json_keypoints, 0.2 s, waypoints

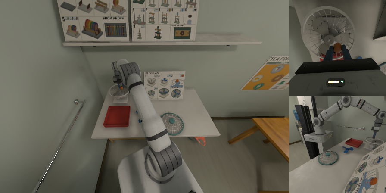R 761 29 172, 1 0 -100, -31 -95 0, 28. Base. Head -24 46. Camera -2 117 789, 64 -28 -72, -41 -91 0
{"arm": {"points": [760.4, 29.9, 291.6, 768.8, 52.4, 171.5, 753.8, 6.5, 171.6]}, "base": [0.0, 0.0, 0.000], "head": [-0.419, 0.799]}

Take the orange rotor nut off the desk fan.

{"arm": {"points": [722.6, -6.6, 287.2, 727.9, 1.7, 167.2, 717.2, -15.2, 167.3]}, "base": [0.0, 0.0, 0.001], "head": [-0.418, 0.799]}
